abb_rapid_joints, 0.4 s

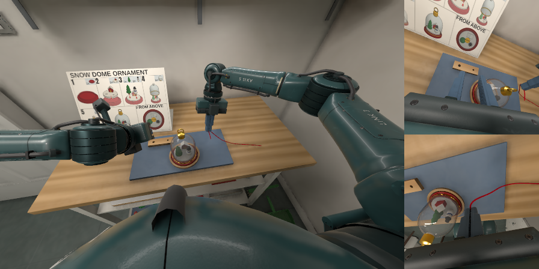R joints 87 26 -92 74 -75 90 -133, 496 -108 118, -26 14 -96, 0 -99 -14, 1. L joints 95 47 -102 138 36 -79 105, 442 123 185, 74 -11 -66, 1 -98 18, 29. Torso joints 339. Base. Camera 108 -14 507, 67 -12 -73, -17 -99 0
T_ROB_R: MoveAbsJ [86.7,26.0,-91.7,74.4,-75.3,90.3,-132.9], vmax, fine, tool0;
T_ROB_R: g_MoveTo 1.2;
T_ROB_L: MoveAbsJ [94.7,46.9,-102.5,138.4,36.2,-79.4,105.4], vmax, fine, tool0;
T_ROB_L: g_MoveTo 28.8;
Set_torso [339.2];
Set_base [0.0,0.0,0.0];

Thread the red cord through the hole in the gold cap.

T_ROB_R: MoveAbsJ [88.9,9.3,-90.2,53.4,-68.7,96.4,-136.7], vmax, fine, tool0;
T_ROB_R: g_MoveTo 0.0;
T_ROB_L: MoveAbsJ [94.5,46.9,-102.6,138.4,35.8,-79.3,105.5], vmax, fine, tool0;
Set_torso [340.6];
